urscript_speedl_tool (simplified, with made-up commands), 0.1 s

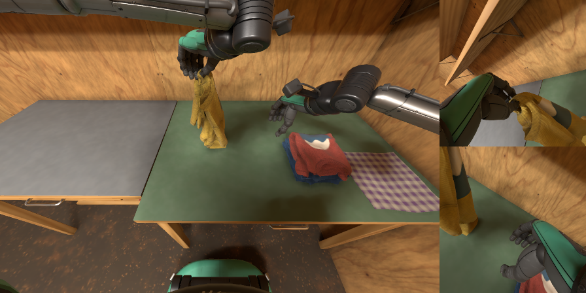R 179 299 370, -20 98 9, -5 -10 99, 52, tips 15 13 124, 21 80 125, 4 81 125, -12 81 122, -28 82 110. L -47 156 400, -25 90 35, 50 43 -75, 0, tips 17 -49 123, 21 -63 125, 4 -52 126, -13 -52 122, -28 -54 109. Base. Head 0 40. Camera 1295, 0 74 68, 100 0 0

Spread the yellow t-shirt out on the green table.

right: speedl(in_tool([0.045, -0.039, -0.002, -0.28, 0.44, 0.31]), a=5)
right: rq_move(116)
right: set_thumb([0.000, 0.000, 0.000])
right: set_index([0.000, 0.000, 0.000])
right: set_middle([0.000, 0.000, 0.000])
right: set_ring([0.000, 0.000, 0.000])
right: set_little([0.000, 0.000, 0.000])
left: speedl(in_tool([0.000, 0.000, 0.000, 0.00, 0.00, 0.00]), a=5)
left: rq_move(255)
left: set_thumb([0.000, 0.000, 0.000])
left: set_index([0.000, 0.000, 0.000])
left: set_middle([0.000, 0.000, 0.000])
left: set_ring([0.000, 0.000, 0.000])
left: set_little([0.000, 0.000, 0.000])
set_base([0.000, 0.000, 0.00])
set_head([0.00, 0.00])
